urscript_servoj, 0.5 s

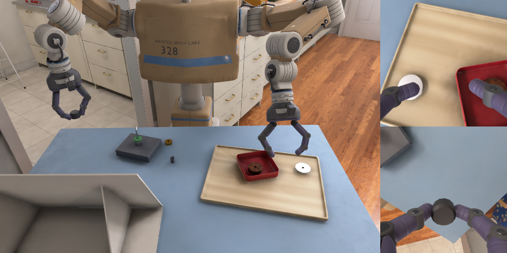R joints 132 13 -146 69 -62 52 -172, 491 -293 151, 0 0 -100, 66 -75 0, 22, tips 0 -20 145, 0 19 146. L joints 118 41 -124 100 -57 -14 -113, 540 344 68, 53 10 -84, 17 -99 -1, 57, tips 0 38 138, 0 -36 136. Torso joints 467. Base. Camera 1201 187 609, -81 -14 -56, -13 99 -5
servoj([2.3003, 0.2226, -2.5532, 1.1989, -1.0803, 0.9069, -2.9994]) # right
rq_move(210) # right
set_thumb([0.000, -0.020, 0.145]) # right
set_index([0.000, 0.019, 0.146]) # right
servoj([2.0589, 0.7106, -2.1725, 1.7521, -1.0027, -0.2456, -1.9801]) # left
rq_move(139) # left
set_thumb([0.000, 0.038, 0.138]) # left
set_index([0.000, -0.036, 0.136]) # left
set_torso([0.467])
set_base([0.000, 0.000, 0.0000])

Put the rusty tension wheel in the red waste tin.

rq_move(240) # right
set_thumb([0.000, -0.006, 0.139]) # right
set_index([0.000, -0.004, 0.137]) # right
servoj([2.0440, 0.6621, -2.1691, 1.7003, -1.1258, -0.2801, -1.7364]) # left
rq_move(142) # left
set_thumb([0.000, 0.037, 0.135]) # left
set_index([0.000, -0.036, 0.135]) # left
